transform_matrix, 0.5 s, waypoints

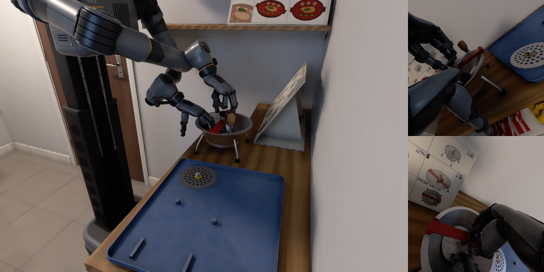R 531 100 151, -2 -1 -100, 99 -12 -2, 35, tips 17 21 123, 26 73 124, 6 73 124, -13 40 67. L 442 57 57, 17 4 -99, -95 -26 -17, 96, tips 17 13 122, 29 -107 123, 6 -107 124, -18 -107 121. Base. Camera 901 -637 467, -47 76 -45, 85 52 -1
right matrix: 0.121 0.992 -0.022 0.531 0.993 -0.121 -0.005 0.100 -0.008 -0.021 -1.000 0.151; gripper: 0.035; thumb: 0.017 0.021 0.123; index: 0.026 0.073 0.124; middle: 0.006 0.073 0.124; ring: -0.013 0.040 0.067
left matrix: 0.261 -0.951 0.168 0.442 -0.965 -0.258 0.036 0.057 0.009 -0.171 -0.985 0.057; gripper: 0.096; thumb: 0.017 0.013 0.122; index: 0.029 -0.107 0.123; middle: 0.006 -0.107 0.124; ring: -0.018 -0.107 0.121
base: 0.000 0.000 0.000

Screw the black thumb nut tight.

right matrix: -0.755 0.655 -0.024 0.530 0.655 0.756 -0.009 0.099 0.012 -0.023 -1.000 0.149; middle: 0.006 0.073 0.125; ring: -0.013 0.040 0.065
left matrix: 0.262 -0.956 0.135 0.442 -0.965 -0.261 0.025 0.059 0.011 -0.137 -0.991 0.050; middle: 0.006 -0.101 0.126
